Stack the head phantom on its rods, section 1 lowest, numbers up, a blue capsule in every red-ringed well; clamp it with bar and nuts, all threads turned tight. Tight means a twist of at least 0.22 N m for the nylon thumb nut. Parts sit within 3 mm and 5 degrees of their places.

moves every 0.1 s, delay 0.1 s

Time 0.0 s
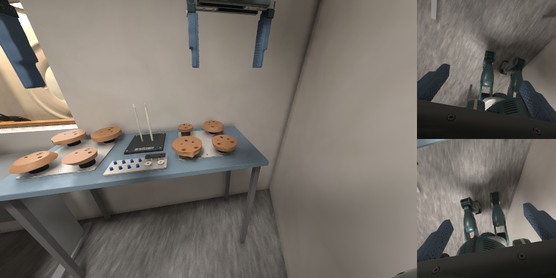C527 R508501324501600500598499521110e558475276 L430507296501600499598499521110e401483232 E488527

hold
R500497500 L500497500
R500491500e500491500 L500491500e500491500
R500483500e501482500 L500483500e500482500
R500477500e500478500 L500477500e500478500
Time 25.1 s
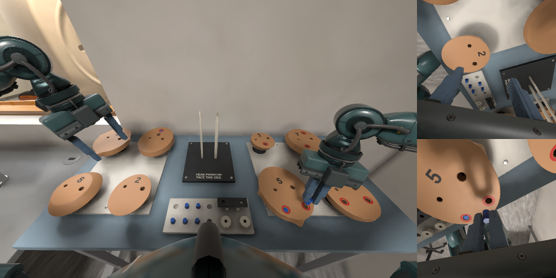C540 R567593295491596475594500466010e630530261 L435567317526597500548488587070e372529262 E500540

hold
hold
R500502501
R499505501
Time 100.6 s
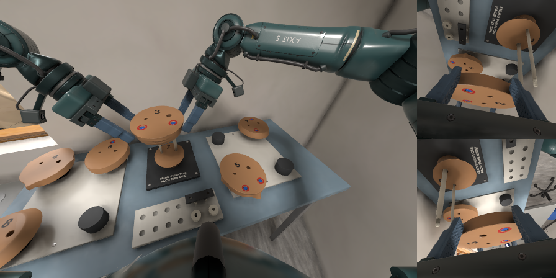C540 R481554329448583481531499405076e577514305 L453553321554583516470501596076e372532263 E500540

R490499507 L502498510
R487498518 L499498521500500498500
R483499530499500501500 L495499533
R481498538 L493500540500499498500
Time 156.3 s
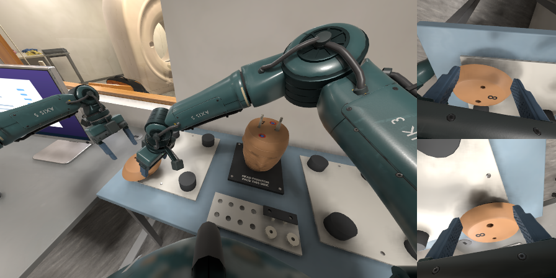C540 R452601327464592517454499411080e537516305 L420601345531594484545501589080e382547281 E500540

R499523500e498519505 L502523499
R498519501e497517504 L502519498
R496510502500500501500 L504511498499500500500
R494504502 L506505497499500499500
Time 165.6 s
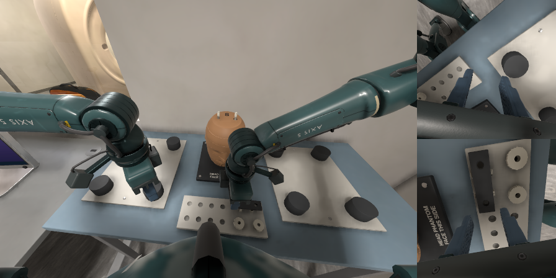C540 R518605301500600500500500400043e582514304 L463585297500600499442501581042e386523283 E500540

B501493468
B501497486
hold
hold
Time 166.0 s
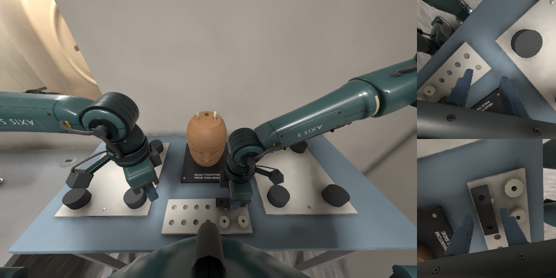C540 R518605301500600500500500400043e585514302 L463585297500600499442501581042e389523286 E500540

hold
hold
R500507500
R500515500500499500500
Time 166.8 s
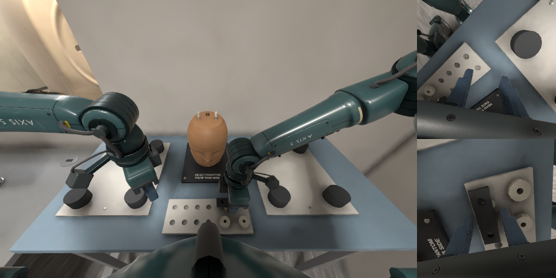C540 R518612301501600499501499400043e583518304 L463585297500600499442501581042e389523286 E500540

hold
R500500500500499500460
R500500500500499500460
R500500500500500500461
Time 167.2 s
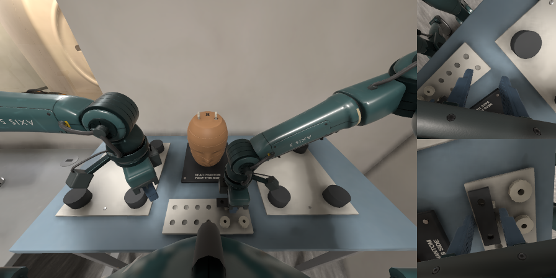C540 R518612301500600499502499400035e583518305 L463585297500600499442501581042e389523286 E500540

hold
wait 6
L499500500
hold
hold
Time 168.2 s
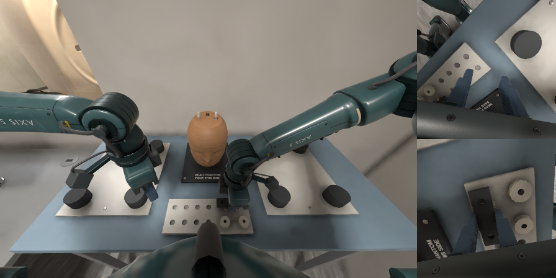C540 R518612301500600499502499400027e583518305 L463585297500600499442501581042e389523286 E500540

hold
R499490501
R498478501
R497465502
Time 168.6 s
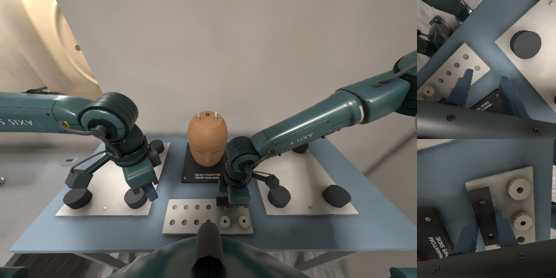C540 R518609302500600500502500400027e583518304 L463585297500600499442501581042e388523285 E500540

R495455504e506476488
R494449504e505475486
R494447504e505477486
R495447505e504479486
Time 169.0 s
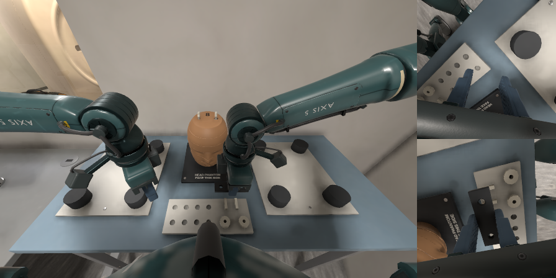C540 R516589303500600500502500400027e586508299 L463585297500600499442501581042e388523285 E500540

R494448506e501481488 L502501500
R492450512e497484491 L508502498500497500500
R491455521e492488495 L516503497500492500500
R489463532e485492501 L526505496500488500500
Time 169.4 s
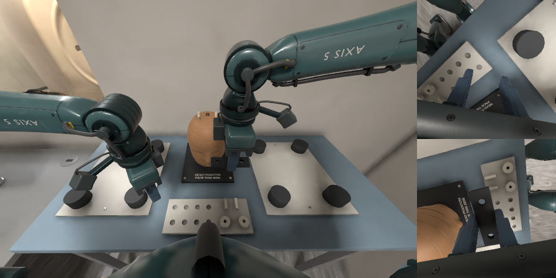C540 R513567308501600500502500400027e586500294 L465586297500600499439501579042e390522287 E500540

R487473540 L534506496500485500500
R486484547 L539507495500483500500
R486494551 L542508494500482500500
R486500550 L542508494500481500500
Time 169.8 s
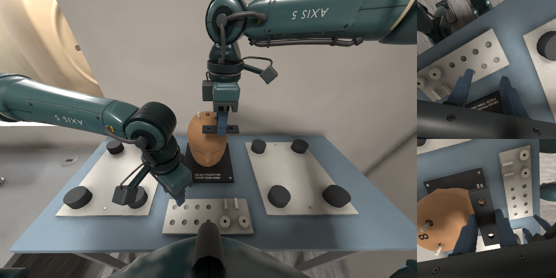C540 R506556329501600499502499400027e574500298 L483589294500600499420500560042e409520300 E500540

R487501546 L541507494500481500500e545495517
R490501536 L541507494500482499500e545496513
R494502525 L542507494500482499500e545497510
R497502513 L542508494500481499500e545501508
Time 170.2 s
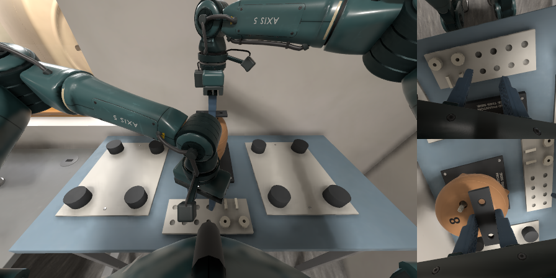C540 R501556344500600499502499400027e563505303 L502592291500600498406500535042e430518307 E500540

L540508494500481500500
R500500500 L541510494500482500500
L539512495500483500500
L530517496500487499500
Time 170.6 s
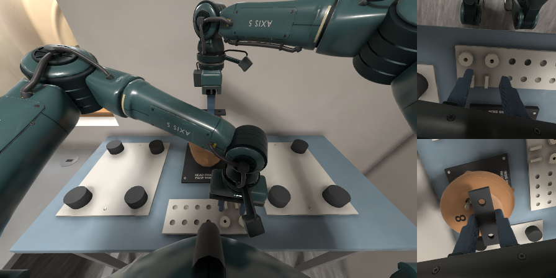C540 R501557345501600500502500400027e563505303 L518596289499600498401500511042e445520308 E500540

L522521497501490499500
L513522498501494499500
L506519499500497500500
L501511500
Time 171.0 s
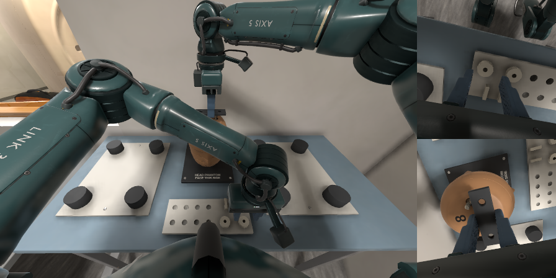C540 R501557345500600500502500400027e563505303 L526606288500600498400500498042e458525308 E500540

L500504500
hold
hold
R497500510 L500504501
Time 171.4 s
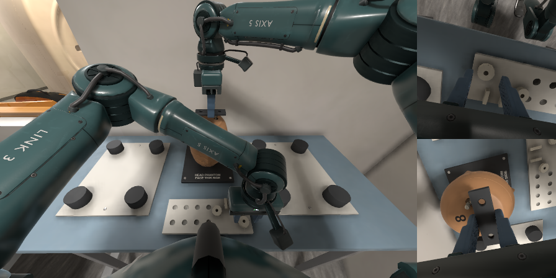C540 R501557345500600500502500400027e563505303 L526607288500600498400500498042e458526308 E500540

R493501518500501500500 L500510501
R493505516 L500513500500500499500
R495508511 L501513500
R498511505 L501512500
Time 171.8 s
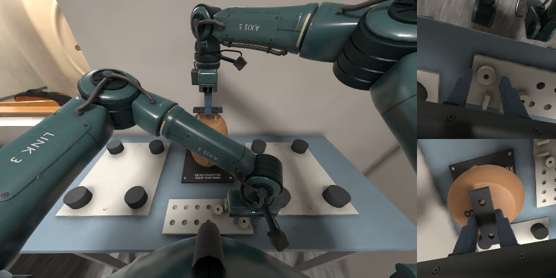C540 R498558351501600499501499400027e558507304 L526611288501600498400501498042e459528309 E500540

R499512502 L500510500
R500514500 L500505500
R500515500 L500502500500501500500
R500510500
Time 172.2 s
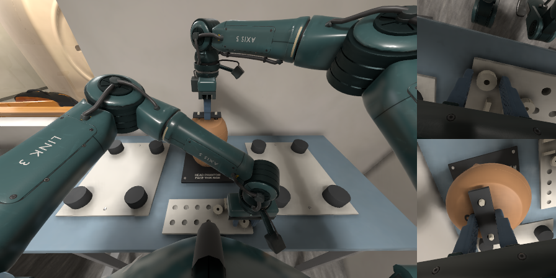C540 R498564352500600500501500400027e557510306 L527615288501600499400501498042e459530309 E500540

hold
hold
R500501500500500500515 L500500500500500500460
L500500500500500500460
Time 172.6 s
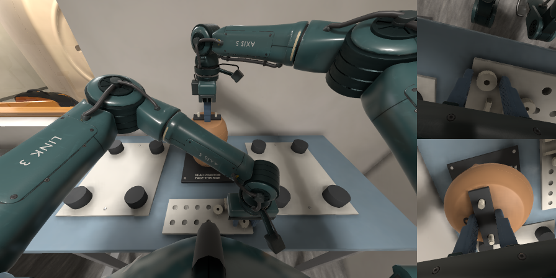C540 R498565352500600500501500400027e557511306 L527615288501600498400501498040e459530309 E500540

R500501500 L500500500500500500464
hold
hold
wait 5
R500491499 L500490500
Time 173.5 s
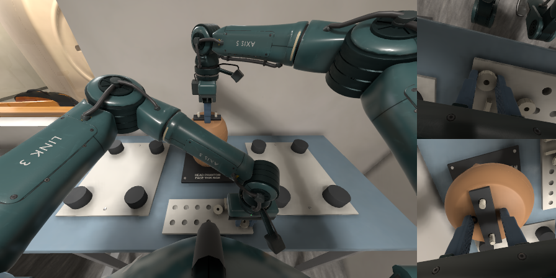C540 R498565352500600500501500400042e557511306 L527615288501600498400501498028e459530309 E500540

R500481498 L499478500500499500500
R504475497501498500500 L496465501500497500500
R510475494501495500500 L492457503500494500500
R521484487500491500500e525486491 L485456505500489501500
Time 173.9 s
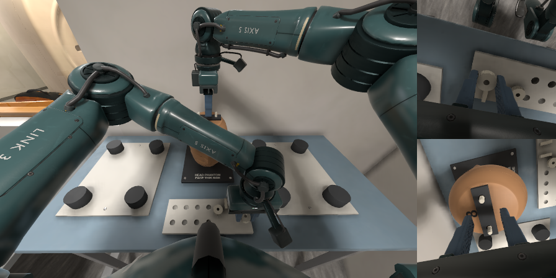C540 R500556351500600500505500400042e559507304 L525601289501600499400501494028e455523308 E500540

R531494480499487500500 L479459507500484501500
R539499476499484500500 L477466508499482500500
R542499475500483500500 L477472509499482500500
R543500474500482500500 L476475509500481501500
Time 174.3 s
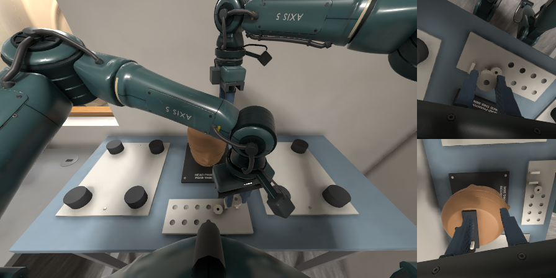C540 R514554343500600500524500403042e573504301 L516586292501600498404500471028e445515307 E500540

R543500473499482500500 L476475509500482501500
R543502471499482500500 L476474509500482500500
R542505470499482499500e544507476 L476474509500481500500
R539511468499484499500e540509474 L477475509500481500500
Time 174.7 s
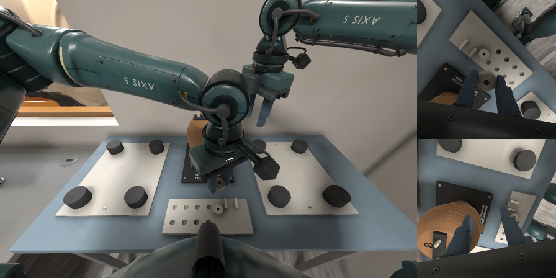C540 R532555331500600500549500413042e595506293 L505575296501600499416500446028e432508303 E500540

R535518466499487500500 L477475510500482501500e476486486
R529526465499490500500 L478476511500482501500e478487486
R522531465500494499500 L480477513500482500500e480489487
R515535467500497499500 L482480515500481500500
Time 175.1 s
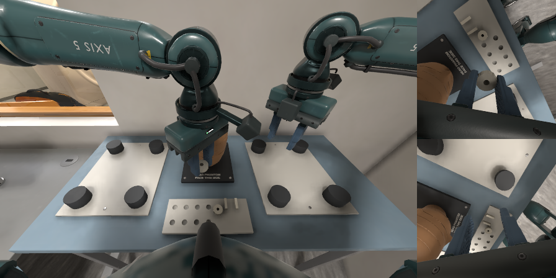C540 R548565314500600500565500424042e615513279 L494563301501600499437499422028e419502296 E500540

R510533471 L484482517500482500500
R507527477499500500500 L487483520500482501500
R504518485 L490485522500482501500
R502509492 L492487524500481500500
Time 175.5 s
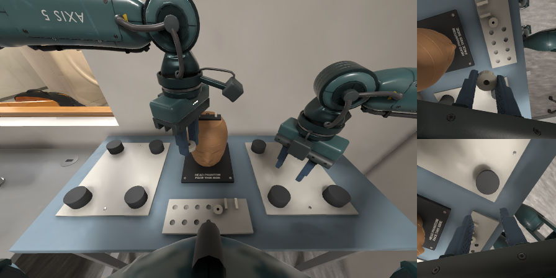C540 R551576304500600500566500425042e620519275 L489556308500600499458499409028e415500293 E500540

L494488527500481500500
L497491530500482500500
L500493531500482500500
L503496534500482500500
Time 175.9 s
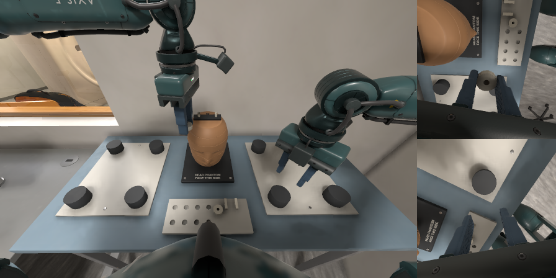C540 R551578303500600499566499424042e621520274 L487551322500600498489498401028e417499293 E500540

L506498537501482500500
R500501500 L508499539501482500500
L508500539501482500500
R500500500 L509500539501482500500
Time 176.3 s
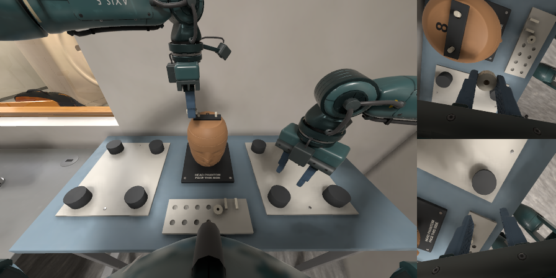C540 R551578303500600499566499424042e621520274 L489551337501600498513498401028e424499296 E500540

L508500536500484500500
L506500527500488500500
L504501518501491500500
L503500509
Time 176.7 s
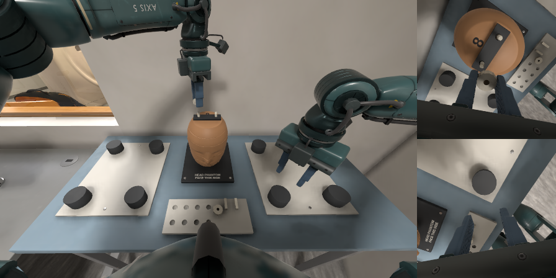C540 R551578303500600499566499424042e621520274 L492551351501600498535498406028e436502300 E500540

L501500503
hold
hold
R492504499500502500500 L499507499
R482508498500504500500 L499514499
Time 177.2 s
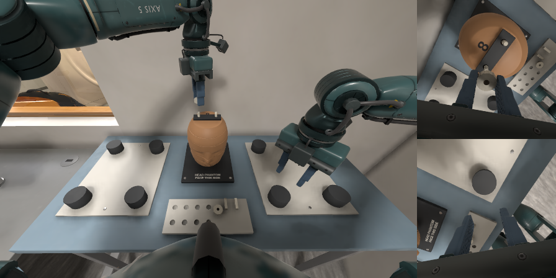C540 R551578303500600499566499424042e621520274 L493551352501600499537498407028e438503301 E500540

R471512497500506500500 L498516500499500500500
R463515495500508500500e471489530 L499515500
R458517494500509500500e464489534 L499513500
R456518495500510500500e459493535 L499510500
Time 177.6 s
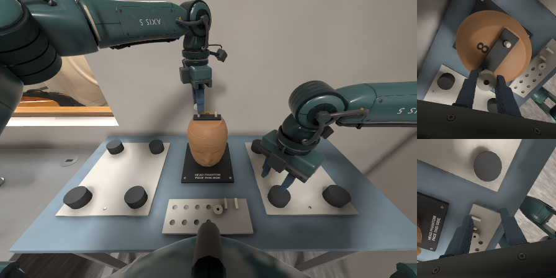C540 R538584301501600499557499418042e608516288 L492558352501600498537498407028e436506302 E500540

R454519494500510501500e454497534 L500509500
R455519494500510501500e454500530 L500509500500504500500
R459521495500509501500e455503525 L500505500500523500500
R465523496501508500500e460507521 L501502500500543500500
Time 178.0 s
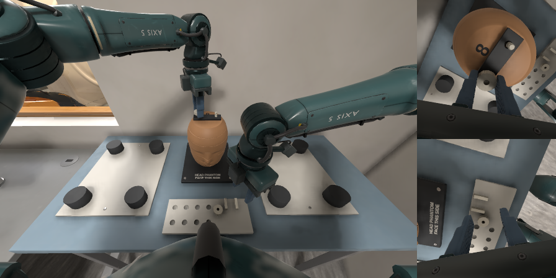C540 R520591298501600499545499411042e592515299 L492562352501600498535498406028e435507303 E500540

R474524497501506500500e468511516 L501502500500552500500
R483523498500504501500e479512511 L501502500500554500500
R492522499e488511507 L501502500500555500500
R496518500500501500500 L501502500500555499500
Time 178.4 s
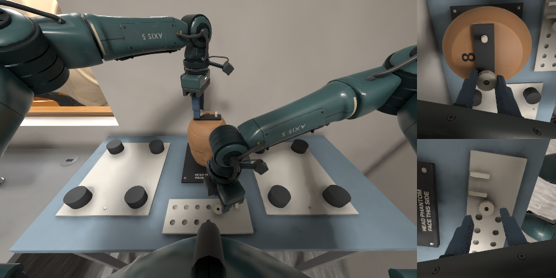C540 R508601297501600499537499407042e578519306 L492562352500600498465498406028e435510304 E500540

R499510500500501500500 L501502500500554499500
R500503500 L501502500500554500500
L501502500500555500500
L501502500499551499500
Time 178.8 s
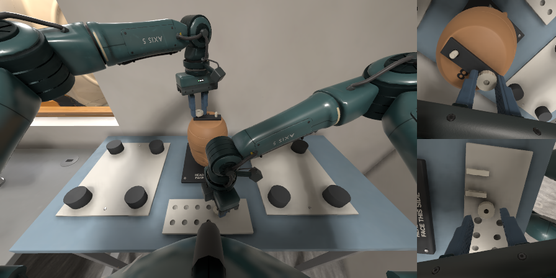C540 R507607296501600499536499407042e576522308 L492562352500600498404500471028e434514306 E500540

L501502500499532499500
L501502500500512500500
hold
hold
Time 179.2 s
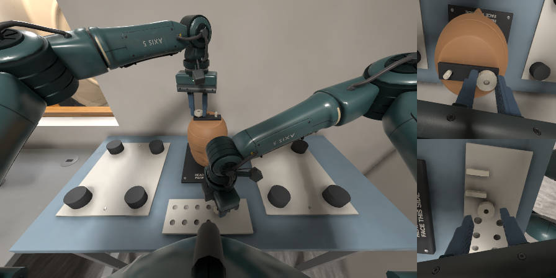C540 R507607296501600499536499407042e576522308 L492562352500600498400500510028e433515306 E500540

R500505500 L500501500500500500514
R500510500 L499501501
R500513500 L498501512
R500513501 L497500521
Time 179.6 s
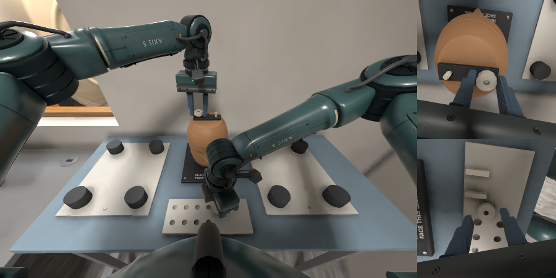C540 R507609296501600499536499407042e575523308 L492562352500600498401500511037e433515306 E500540

R500513500 L492500515
R500511500500500501460 L488500503
R500506500500500500460 L493499492
R500502500500500500461 L502500485
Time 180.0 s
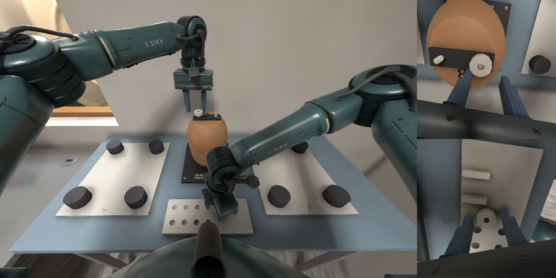C540 R507614296500600499535499407035e574527309 L488562358501600499400501510043e434516306 E500540

L502500477
R500498499 L496500476
R500489500 L490500482499500500500
R502479500500499500500 L485500486e481495494
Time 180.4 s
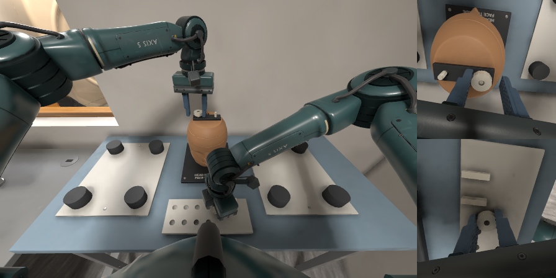C540 R507614296500600499536499407026e574527309 L490562351501600499401501510043e430515306 E500540

R510471499500495499500 L479500494
R520467498500491499500 L477500503
R533475498500487500500 L485501512
R543485497500483500500e546492476 L493501518
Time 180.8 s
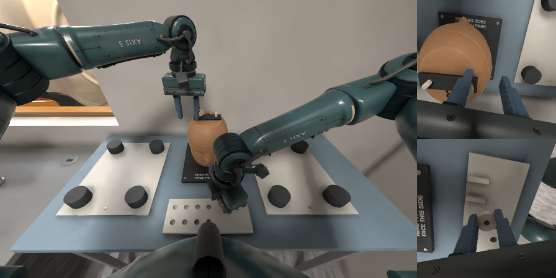C540 R512602296500600500542499409026e582520305 L483562348501600498401501511042e423514304 E500540

R546489497500481500500e547497472 L499501522
R546490497499481499500e549499468 L505500521
R547490497499481499500 L510500515
R545489497500481499500 L517500509
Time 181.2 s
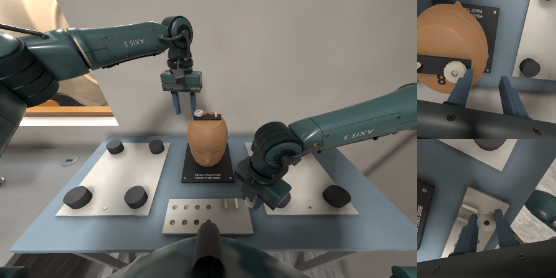C540 R531596295500600499565500424026e603518293 L481562355500600497401500510041e427515305 E500540

R543487500500481500500 L522500501
R538484503500481500500 L522500492
R531479507500481499500 L514500483
R526475512500481499500 L508500476
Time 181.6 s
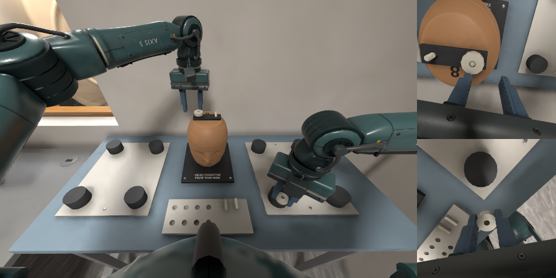C540 R551589295500600499586500449026e624523271 L488562358501600500400501508042e433515306 E500540

R519470517500481499500e506495486 L498500472
R511466523500481499500e500489496 L491500478
R505462529500481499500e493486506 L486500487
R501459532500481500500e489485512 L480500494
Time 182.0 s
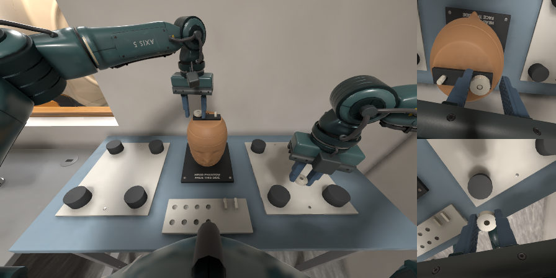C540 R559576305500600499597500476026e624520269 L489563348501600499401501510043e426514304 E500540

R499460531500481500500e487485514 L478500504
R499463530500482499500e486484514 L481500511
R500472524500487500500e488487511 L490500518
R500481517501491500500 L498500521
